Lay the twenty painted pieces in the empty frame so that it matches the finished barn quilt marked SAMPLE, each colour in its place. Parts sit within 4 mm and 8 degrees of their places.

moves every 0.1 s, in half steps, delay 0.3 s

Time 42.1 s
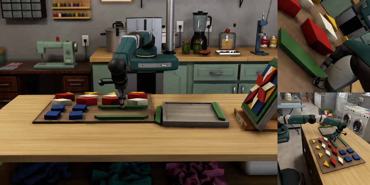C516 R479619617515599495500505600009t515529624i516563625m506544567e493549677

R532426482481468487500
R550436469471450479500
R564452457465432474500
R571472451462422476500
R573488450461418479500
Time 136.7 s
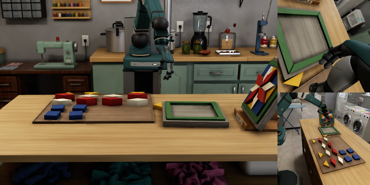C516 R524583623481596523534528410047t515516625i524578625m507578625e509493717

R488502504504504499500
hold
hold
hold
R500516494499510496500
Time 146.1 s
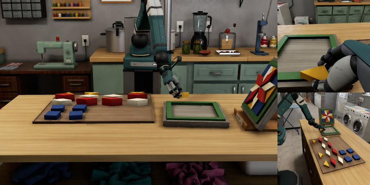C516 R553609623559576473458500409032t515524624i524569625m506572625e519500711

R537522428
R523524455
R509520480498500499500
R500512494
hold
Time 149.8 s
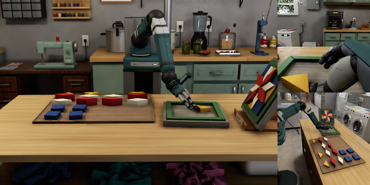C516 R563615596560565454465469411047t515516624i524578625m506578625e523522697

R550500497500494500500
R542498496500494500500
R531500496500496500500
R518500496
R510498497
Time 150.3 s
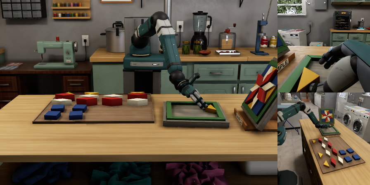C516 R576615596563566458471469409047t515516624i524578625m506578625e529525698

R504500499500500500500
hold
hold
hold
R495492502
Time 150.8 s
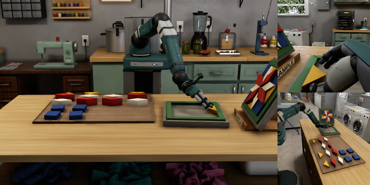C516 R579615595563566459473469409047t515516624i524578625m506578625e530526698

R490484505499500502500
R469474516498500510500
R442470530499500519500
R414472543501500528500
R395482555500500534500
R384490560502500537500
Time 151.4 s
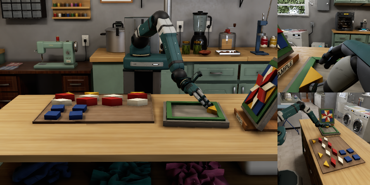C516 R575612597561567458473468409047t515516624i524578625m506578625e528522699

R382494561503500537500
R381498563503500537500
R381498563506500536500
R380498561506500536500
R378500560508502537500
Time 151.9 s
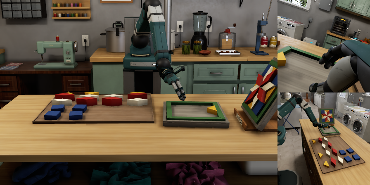C516 R543608613535584458485461409047t515516624i524578625m506578625e514501709

R378500560510502536500
R376500561511502534500
R376500561513502535500
R376500561514502533500
R374500559514504531500
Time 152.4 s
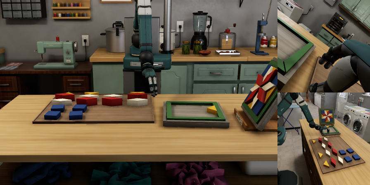C516 R514608628509592463496463407047t515516624i524578625m506578625e504493716

R374500560516504531500
R372500560519504530500
R372502560519504528500
R372502560520504526500
R374504560521504525500
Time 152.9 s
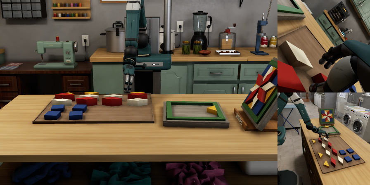C516 R477608646477594475504476403047t515516624i524578625m506578625e491486727

R383510558520504522500
R395514549519502518500
R421514535515502512500
R449512524510502508500
R474508514
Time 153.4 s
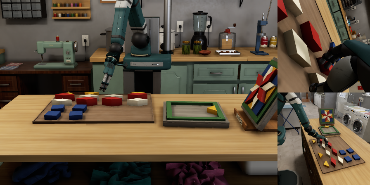C516 R446609661457590492504494400047t515516624i524578625m506578625e481485732

R489502507501500503500
R495500502
hold
hold
hold
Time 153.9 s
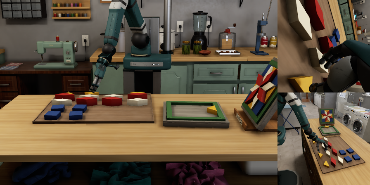C516 R437611665452588498504500400047t515516624i524578625m506578625e478486732

R495504507500502500500
R492512516500504500500
R490520522500506500500
R490526522500506500500
R492528516
R495526507
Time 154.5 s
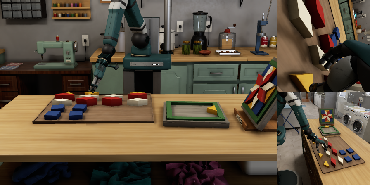C516 R436613667452588499503500400047t515516624i524578625m506578625e477487732

R499518502
R500512500
hold
hold
R500500500
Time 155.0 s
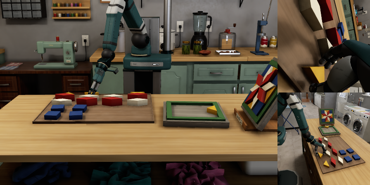C516 R434619670452588500500500400047t515516624i524578625m506578625e474490728

hold
Rt500506500i499495500m500496500
hold
Rt500506500i500495500m500496500
Rt500504500i500496500m500496500
Rt500504500i500496500m500496500
Rt500504500i500496500m500496501
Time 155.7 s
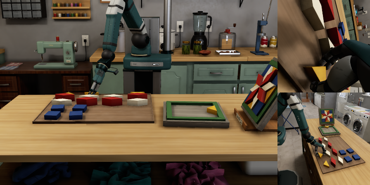C516 R434620670452588500500500400039t515520624i524574625m506575625e474490728

Rt500499500i500495500m500496500
Rt500502500i500499500m501500500
Rt500504499m500500499
Rt500507499i500499500m500499500
hold
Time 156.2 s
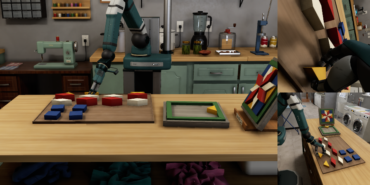C516 R434620670452588500500500400032t515522625i524569625m506570625e474490728

hold
R500490500t501504499i499497499m500498499
R505476498
R522460487500494500500
R544452473500488500500
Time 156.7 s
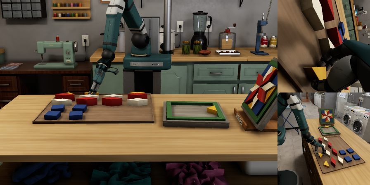C516 R434619670452588500500500400031t515524624i524570626m506571626e474490728

R573460456500480500500
R598474442501474498500
R612486432501470498500
R618496428500468500500
R620500427500468500500
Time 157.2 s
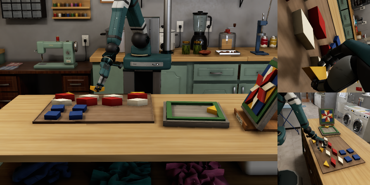C516 R449609661453588493514500401031t516524624i524569625m506571625e484484732

R622502427501470498500
R624500428499472497500
R624500428498472499500
R624502428498474499500
R624502428501474498500
